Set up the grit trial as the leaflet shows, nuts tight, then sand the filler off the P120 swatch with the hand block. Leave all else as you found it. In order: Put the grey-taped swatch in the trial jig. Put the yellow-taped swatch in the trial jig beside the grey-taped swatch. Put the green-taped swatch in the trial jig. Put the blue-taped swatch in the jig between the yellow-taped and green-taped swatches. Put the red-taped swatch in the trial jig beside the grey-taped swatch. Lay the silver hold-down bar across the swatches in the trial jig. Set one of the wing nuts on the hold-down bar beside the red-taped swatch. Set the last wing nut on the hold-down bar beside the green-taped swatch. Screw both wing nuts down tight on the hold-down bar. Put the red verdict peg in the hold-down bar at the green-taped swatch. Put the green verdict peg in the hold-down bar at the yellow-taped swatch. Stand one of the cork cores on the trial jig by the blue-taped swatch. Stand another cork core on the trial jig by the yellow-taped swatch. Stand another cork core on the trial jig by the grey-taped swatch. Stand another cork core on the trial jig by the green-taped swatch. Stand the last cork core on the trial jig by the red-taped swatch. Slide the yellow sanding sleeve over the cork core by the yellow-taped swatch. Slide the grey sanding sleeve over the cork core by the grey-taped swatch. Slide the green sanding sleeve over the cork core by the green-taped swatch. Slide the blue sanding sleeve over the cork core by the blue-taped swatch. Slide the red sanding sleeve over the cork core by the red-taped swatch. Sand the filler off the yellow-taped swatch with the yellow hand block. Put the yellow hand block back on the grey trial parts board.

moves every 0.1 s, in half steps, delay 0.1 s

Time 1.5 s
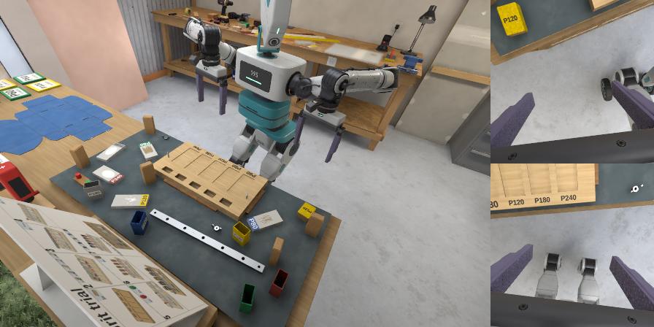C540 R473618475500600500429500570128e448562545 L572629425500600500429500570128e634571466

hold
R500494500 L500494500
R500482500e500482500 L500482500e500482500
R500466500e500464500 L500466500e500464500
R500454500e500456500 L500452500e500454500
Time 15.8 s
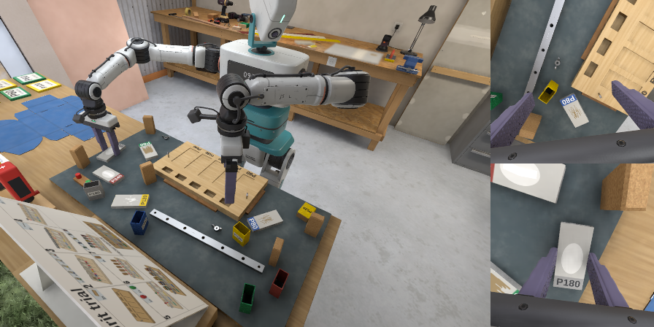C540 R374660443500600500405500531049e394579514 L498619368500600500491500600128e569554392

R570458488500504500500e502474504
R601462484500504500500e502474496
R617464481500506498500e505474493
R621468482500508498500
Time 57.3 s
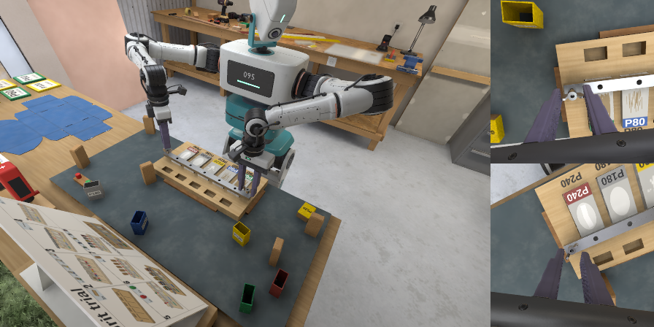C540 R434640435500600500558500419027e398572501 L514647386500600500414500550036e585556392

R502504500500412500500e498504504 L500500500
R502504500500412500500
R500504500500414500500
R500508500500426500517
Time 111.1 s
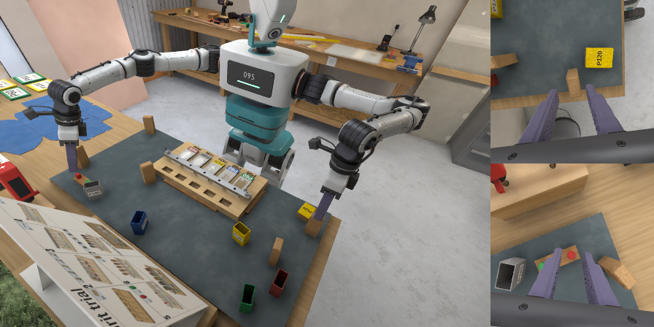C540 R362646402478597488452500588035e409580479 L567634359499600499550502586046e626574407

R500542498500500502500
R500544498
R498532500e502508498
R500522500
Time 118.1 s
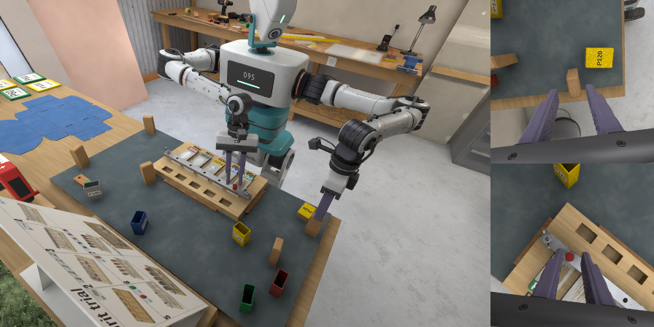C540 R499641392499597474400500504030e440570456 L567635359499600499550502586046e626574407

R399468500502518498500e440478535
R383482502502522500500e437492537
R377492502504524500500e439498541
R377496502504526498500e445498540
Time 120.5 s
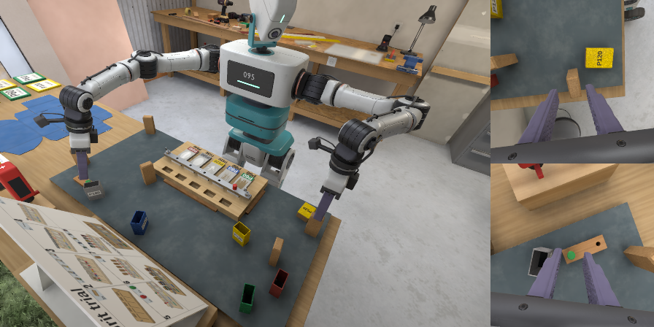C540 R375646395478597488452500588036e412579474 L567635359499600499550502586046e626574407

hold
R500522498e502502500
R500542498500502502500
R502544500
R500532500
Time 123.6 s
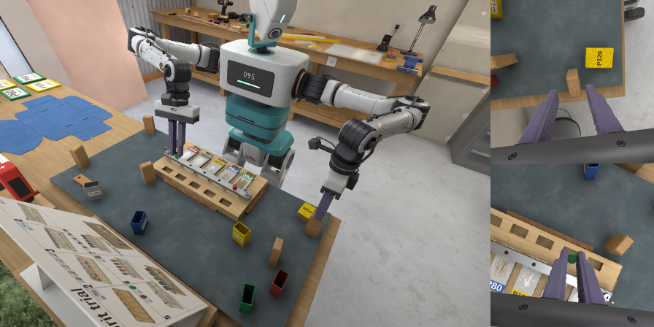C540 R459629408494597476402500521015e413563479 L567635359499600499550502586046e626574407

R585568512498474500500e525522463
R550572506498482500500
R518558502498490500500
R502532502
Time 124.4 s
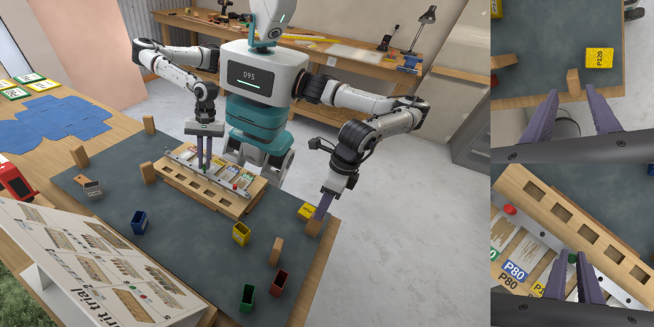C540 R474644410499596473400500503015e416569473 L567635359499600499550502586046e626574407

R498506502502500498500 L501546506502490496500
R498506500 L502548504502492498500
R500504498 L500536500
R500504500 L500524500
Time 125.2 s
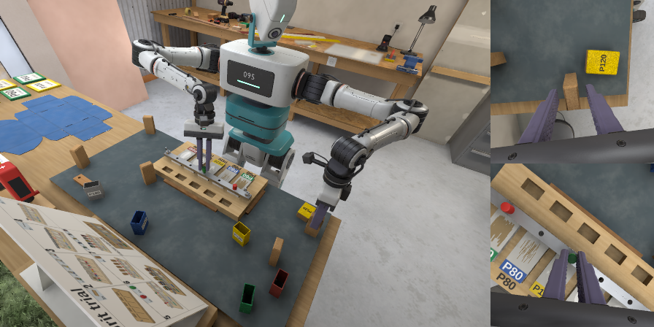C540 R474646410500597474400501503015e416570473 L567646360500600500546500589031e626577406

L500502500500500500478
hold
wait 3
R500504500
R500508500
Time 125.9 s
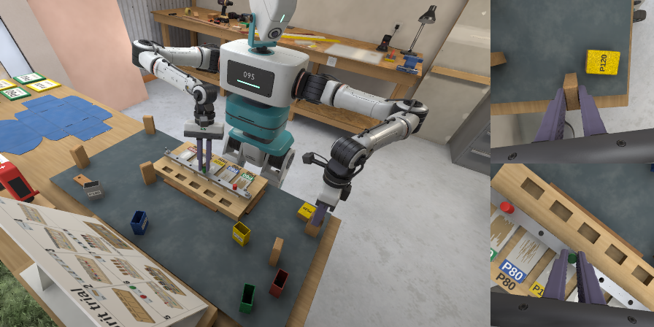C540 R474647410500597474400500503015e416570473 L567646360500600500546500589021e626577406

R500510500
R500508500
hold
R500502500500500500515
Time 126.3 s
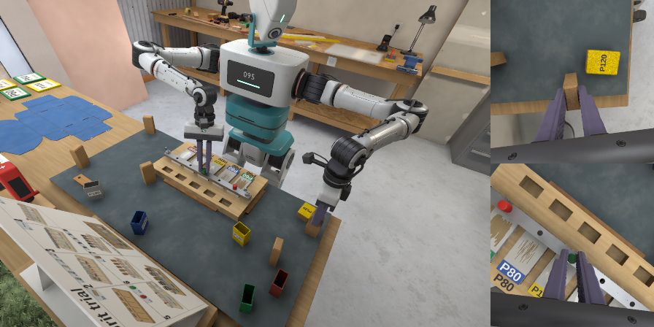C540 R474648410500597474400500503015e415571473 L567646360500600500546500589021e626577406

hold
hold
hold
R500496500 L500496500
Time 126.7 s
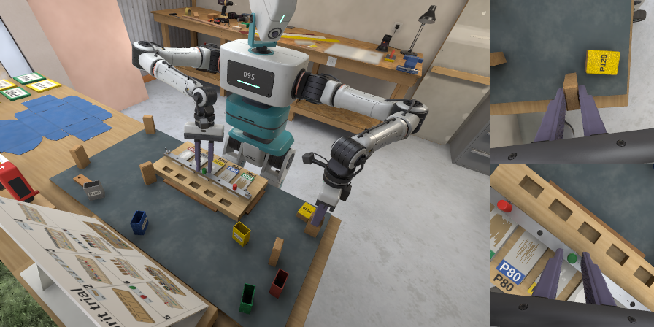C540 R474649410500597474400500503030e415571473 L567646360500600500546500589021e626577406

R498480500 L500476500
R492462499 L494448501
R461450504502510500500 L469426510
R425450507504522498534e471474543 L439418521500502500500e466458480
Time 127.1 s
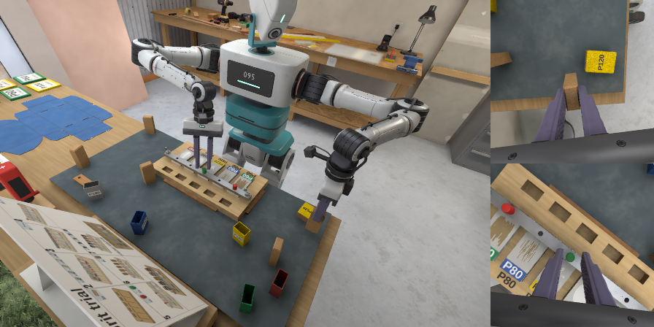C540 R471641410499597475400500506030e414568475 L564636361500600500546500589021e625574405

R398464510504532496500e463482554 L410436532
R384480511506540497500e461494556 L391462538500502500500
R378488512506548497500e468500549 L380482542
R378490512506552497500e473500545 L378492542502504500500
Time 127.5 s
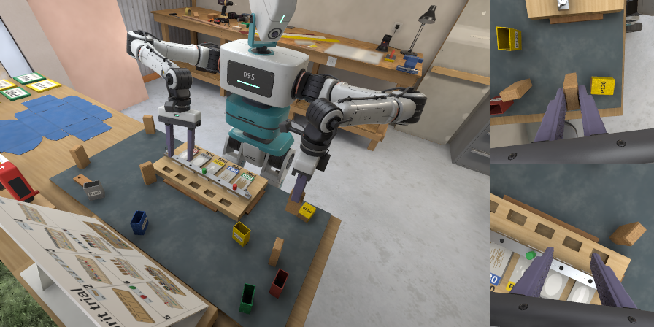C540 R446636413495598480406502535064e406566487 L542626369501600500547500588021e611564398

R378492514506556499500e479500538 L378496542
R376494512506560501500e484500532 L378496542500502502500
R378492512504560500500e489498525 L378496542500502502500
R378490514504562502500 L378496542500504502500
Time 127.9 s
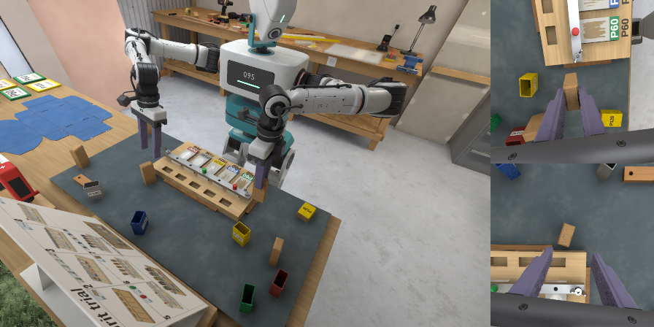C540 R420634415489599487430501571064e402566495 L516625378501600500549499587021e588557392

R378492514504562504500 L378500542
R378494512501562506500 L381506540500502502500e389492501
R376492512501560506500 L389526537e397502506
R376490512499556508500 L406544533500502502500e411516506
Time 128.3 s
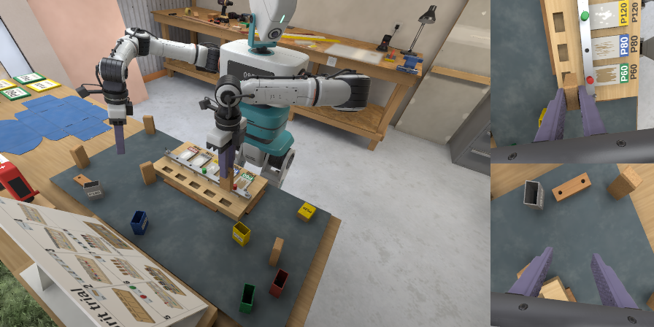C540 R393632418483598496470498595064e401567496 L490628387501600501550499586021e564556392

R380492510499552508500 L439554519e443524501
R380492512499548510500 L475552507e476522497
R384496511497542510500 L494532501
R392502508497534508500 L500510498
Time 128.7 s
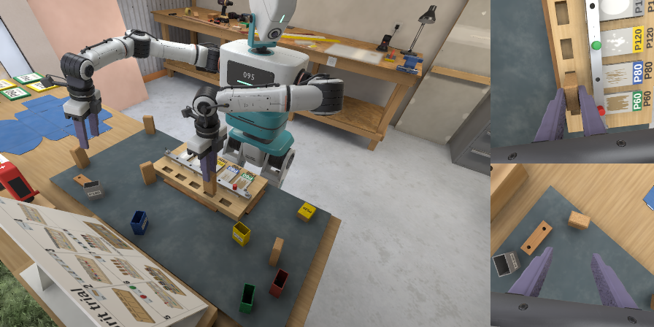C540 R367631421477597503507499600064e403568491 L481637390501600500551499586021e556560392

R421514505497522506500
R454522501499512506500
R480516500
R494506499
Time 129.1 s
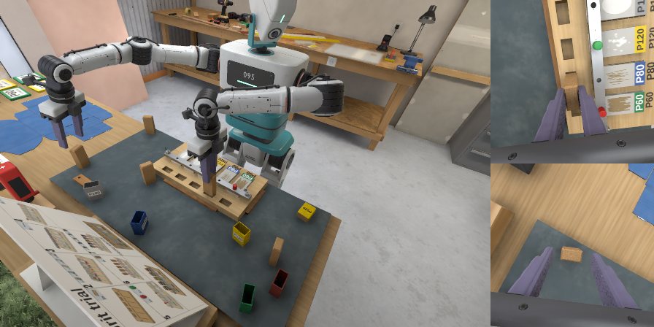C540 R355634422475597505519500598064e405572486 L482638390500600500551500586021e556560392

hold
hold
L500500500
hold
L498504500500502500500
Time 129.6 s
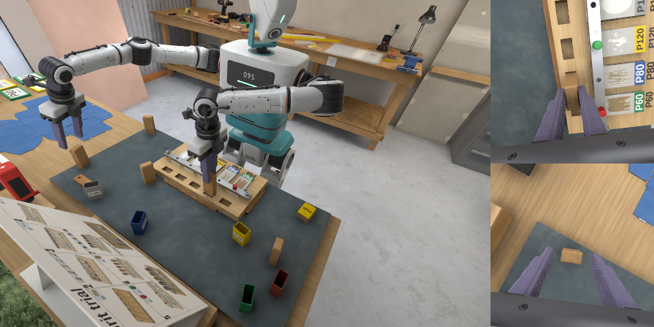C540 R355634422475597505518500598064e405572486 L482638390500600500551499586021e556560392

R500504500 L498508500500504500500
R502524498 L498508500
R502544500 L498506500
R500546500e497514508 L500506500
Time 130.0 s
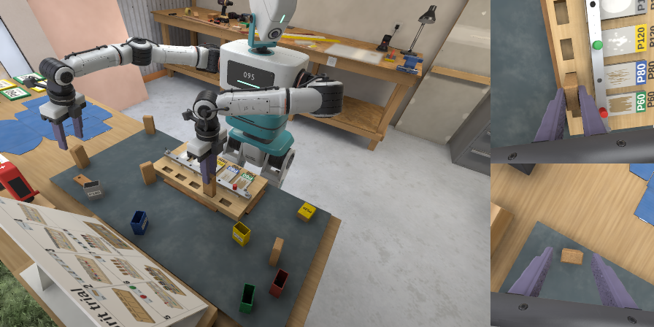C540 R355637422475597505518500598064e404574487 L481639390500600500552499585021e555561391

R500536500e498510504 L500508500
R502524500e498510502 L500510500
R500518500500502500460e500508502 L500512500
R500510500500502500460e500504498 L500512500
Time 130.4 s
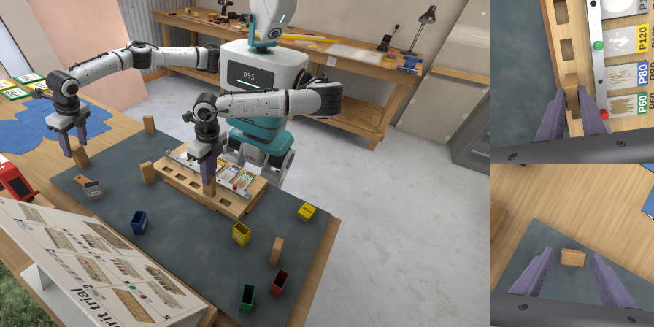C540 R355645422475597505518500598064e404576487 L481641390500600500552499585021e555562391

R500504498500500500460e502502502 L500512500
Re502498500 L500510500
R500500500500500500460
R500500500500500500490 L500502500
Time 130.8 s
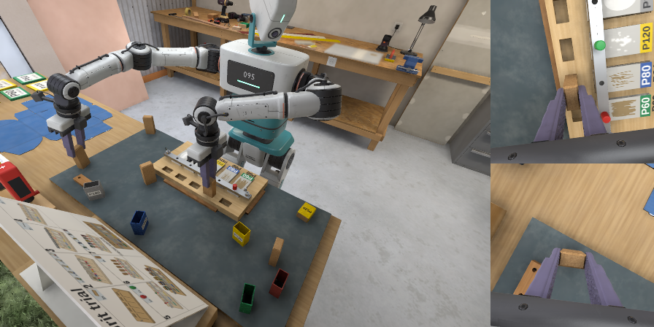C540 R355646422475597505519500598039e404576487 L481643390501600500552499585021e555563391

R500500500500500500490
R500500500500500500490
hold
hold
hold
hold
L500502500500500500513
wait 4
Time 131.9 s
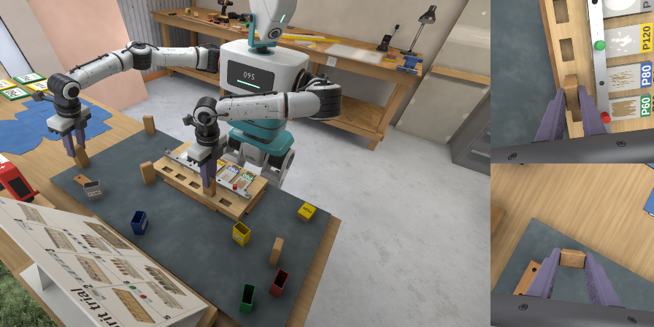C540 R355646422475597505519500598039e404576487 L481643390500600500552500585033e555563391

hold
R500486500 L500492500
R500464500 L500476500
R504436498500496500500 L504458496500498500500
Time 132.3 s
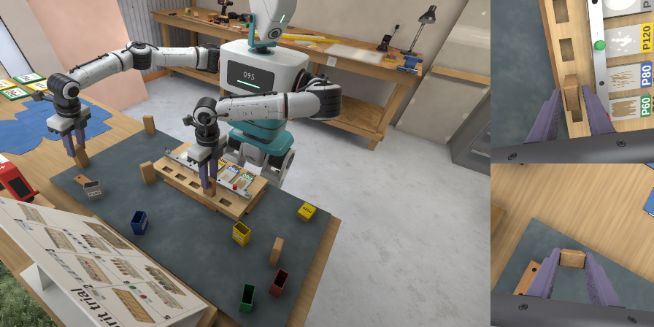C540 R355643422475597505519500598039e404574487 L481642390501600500552499585034e555562391

R514410498500492500500 L511442489500494500500
R539406492500486498500 L530442469500480500500
R572422486500480496500 L557456442500460500500e553476498
R599450479502474496500 L576474422500440500512e565482497
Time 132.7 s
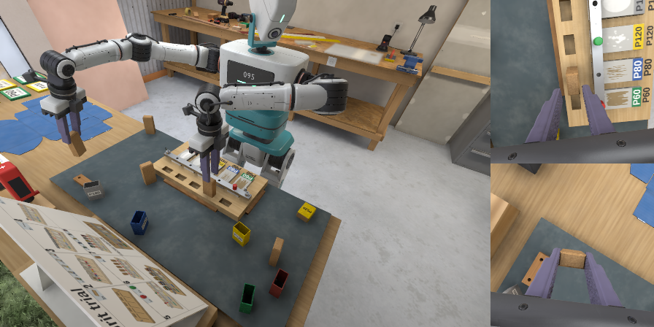C540 R361625421475597502511501599039e404566490 L486631385500600500543500590034e562557391

R614474475502470496500e502472514 L580486419500428500500
R620490476500468496500 L580492419500422498500
R622496476501466494500 L576494422500420498500
R622500474501464494500 L573498426498420500500
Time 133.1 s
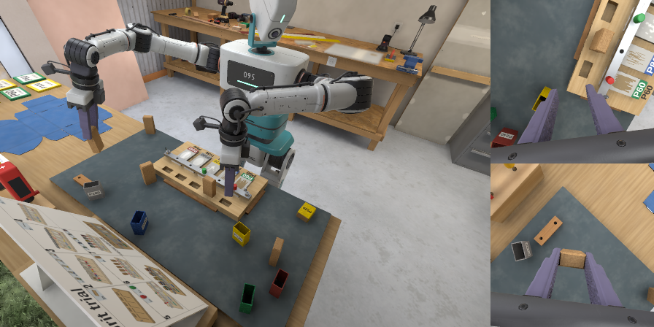C540 R385620416476597497488500599039e405561492 L503628367500600501489499599046e576557391

R624500472500462496500e512490485 L573498426498420500500e540500503
R622500474500462498500e516486480 L576498422500420500500e532500504
R622498474500460498500e519488474 L576498420500422500500e526504501
R622500474500460498500e522492470 L578506420500428498500
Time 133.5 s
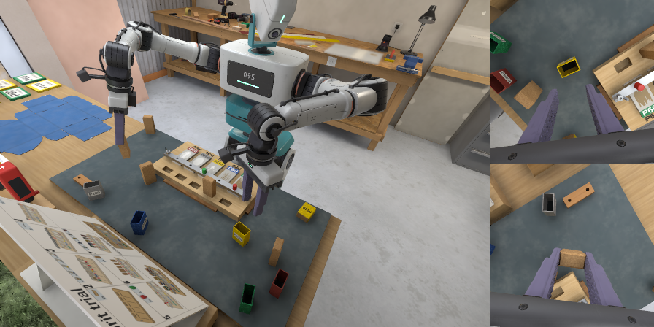C540 R412620410479597491460500592039e408559488 L519627351499600501434499575046e584558391

R622500474498462498500e526492465 L575518424498436498500
R620500474498462500500e531492461 L559530440498452500500
R620498474498464500500e537492456 L534538466498472500500
R620506476498466502500e542496453 L514532485498486500500
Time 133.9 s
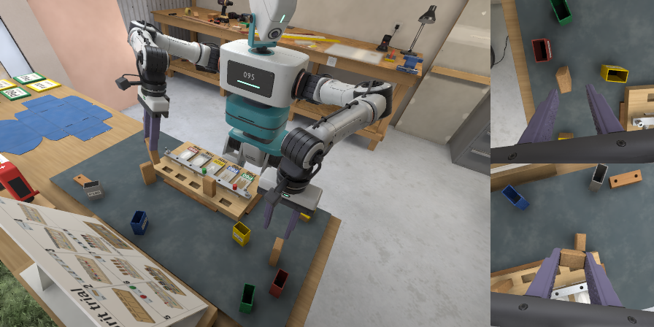C540 R438619404483597485435501576039e415557479 L534632337499600500409499541046e586561390

R618516475498468502500e546500451 L503516494
R603536478498472502500e542510455
R580564483498476502500e531526461
R552576488498482500500e515534474
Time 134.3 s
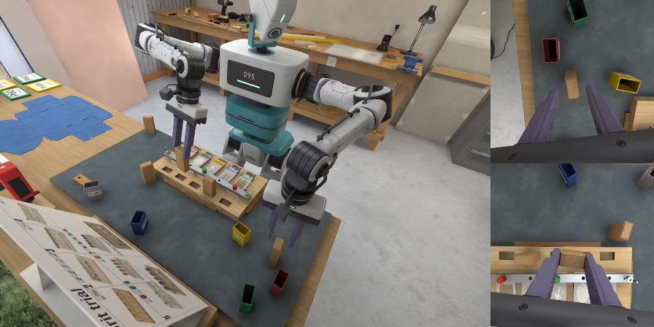C540 R462625399485597480420500560039e424559469 L535635335500600500407500538046e586562390

R523564495498488500500
R506540499
R500518500500498500500
hold
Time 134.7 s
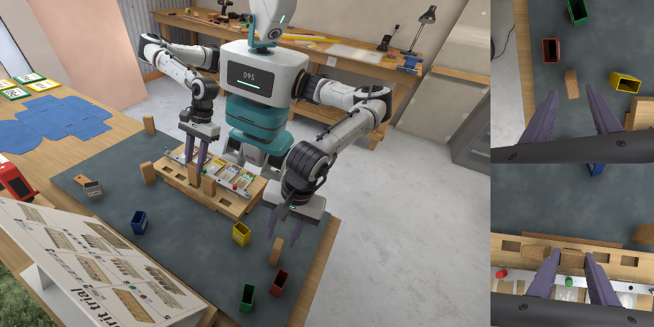C540 R467637398486597478416500554039e425564467 L534635335500600500407500538046e586562390

hold
R498504502500500498500
R496506502
R496506502
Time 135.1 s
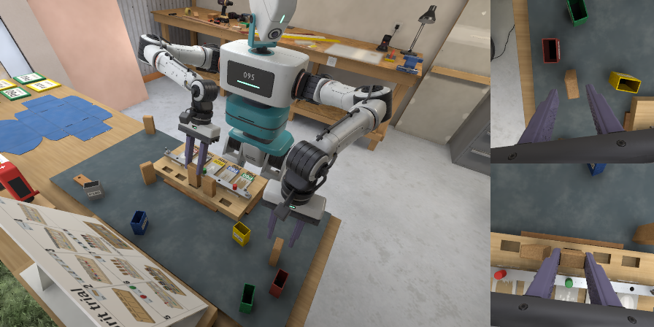C540 R467638398487597478415501553039e424565467 L534635335500600500407500538046e586562390

R500506500
R500508500
R500508500
R500510500
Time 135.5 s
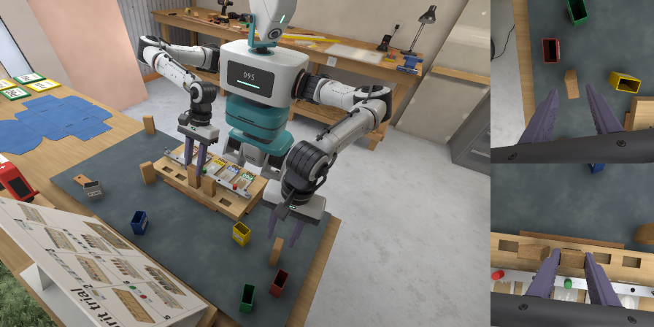C540 R466639398487597478415501553039e424565467 L534635335500600500407500538046e586562390

R500514500
R500514500
R500510502
R500508502
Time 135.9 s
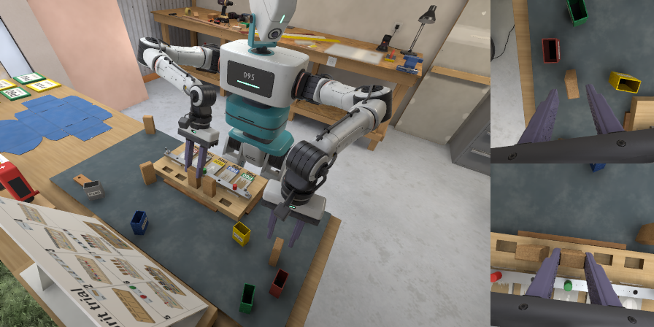C540 R466642398487597478415501553039e424567467 L534635335500600500407500538046e586562390

R500506500
R500504500
hold
hold
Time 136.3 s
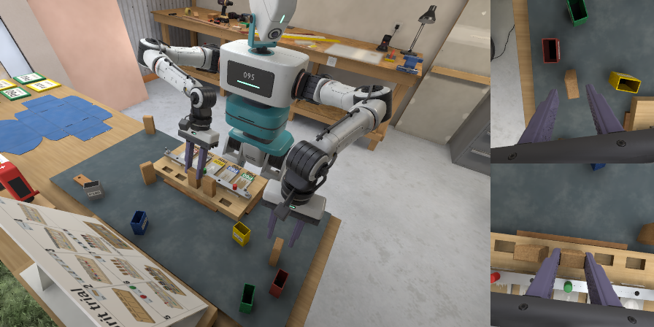C540 R467643398487597478415501553039e424567466 L534635335500600500407500538046e586562390

R500502500500500500513
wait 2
L500500500
hold
R500500500
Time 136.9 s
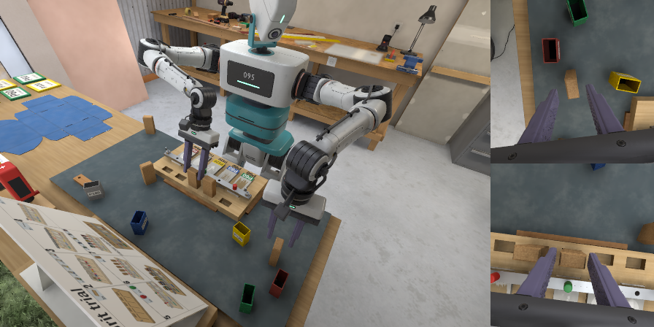C540 R466643398487597478415501553052e424567466 L534635335500600500407500538046e586562390

R500490500
R500474500
R498456500
R498438500e503464510
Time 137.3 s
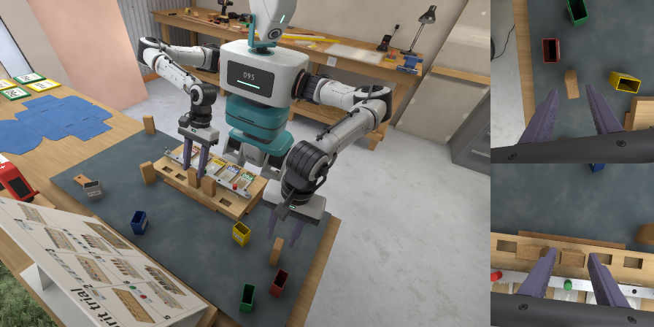C540 R466638398487597478415501553052e424565467 L534635335500600500407500538046e586562390

R484428502500518496500
R463428508499546488500
R445448510500566480512
R436474511500576480500
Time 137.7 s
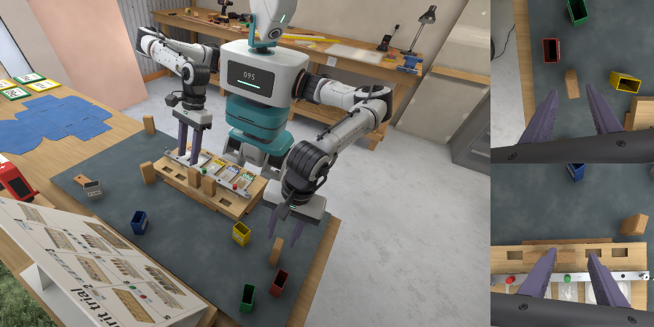C540 R459623400489598481435507576052e421559472 L534635336500600500407500538046e587562390

R436496511502578482500e477498524
R440508511504578482500
R443512509504580484500
R443516509504580486500
